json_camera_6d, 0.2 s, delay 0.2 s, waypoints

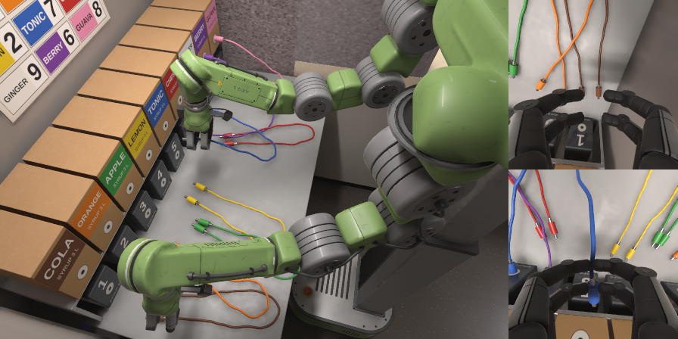R -151 -80 920, -4 56 83, -9 83 -56, 0, tips 18 -9 130, 18 6 130, -18 13 130, -18 -14 130. L -183 284 687, -11 55 83, -7 83 -56, 24, tips 18 20 131, 18 -20 131, -18 -20 131, -18 20 131. Base. Camera 1721, -4 -56 -83
{"right": {"position": [-0.151, -0.080, 0.920], "rotation": [0.995, 0.097, -0.018, -0.091, 0.825, -0.557], "gripper": 0.000, "thumb": [0.018, -0.009, 0.130], "index": [0.018, 0.006, 0.130], "middle": [-0.018, 0.013, 0.130], "ring": [-0.018, -0.014, 0.130]}, "left": {"position": [-0.183, 0.284, 0.687], "rotation": [0.991, 0.122, 0.052, -0.073, 0.829, -0.555], "gripper": 0.024, "thumb": [0.018, 0.020, 0.131], "index": [0.018, -0.020, 0.131], "middle": [-0.018, -0.020, 0.131], "ring": [-0.018, 0.020, 0.131]}, "base": [0.000, 0.000, 0.000]}

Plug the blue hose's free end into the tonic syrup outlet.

{"right": {"position": [-0.186, -0.107, 0.904], "rotation": [0.967, 0.227, -0.116, -0.254, 0.806, -0.534], "gripper": 0.000, "thumb": [0.018, 0.009, 0.115], "index": [0.018, -0.021, 0.108], "middle": [-0.018, -0.013, 0.109], "ring": [-0.018, 0.014, 0.109]}, "left": {"position": [-0.183, 0.284, 0.687], "rotation": [0.991, 0.125, 0.041, -0.081, 0.828, -0.555], "gripper": 0.024, "thumb": [0.018, 0.021, 0.130], "index": [0.018, -0.019, 0.130], "middle": [-0.018, -0.019, 0.130], "ring": [-0.018, 0.020, 0.130]}, "base": [0.000, 0.000, 0.000]}
